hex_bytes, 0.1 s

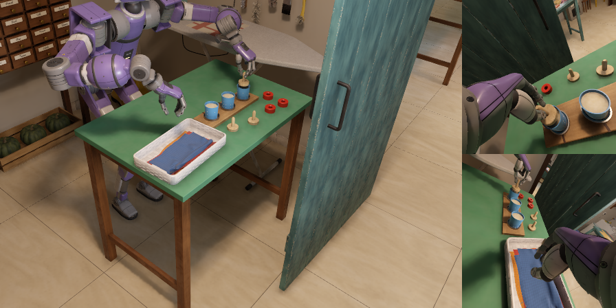R -175 901 1411, 0 100 0, 96 0 29, 21, tips 15 29 124, 21 64 125, 4 65 125, -13 65 122. L 106 917 1764, 0 100 0, -88 0 47, 6, tips 15 -35 125, 24 -57 125, 6 -57 125, -10 -42 58. Base. Camera 1853, 3 61 79, 100 -5 0

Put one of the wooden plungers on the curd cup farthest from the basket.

800800800800800800C85800800800800800800800800800800800800800800800800800800FFF7FF7ED7FF800800800800800800800800800800800800
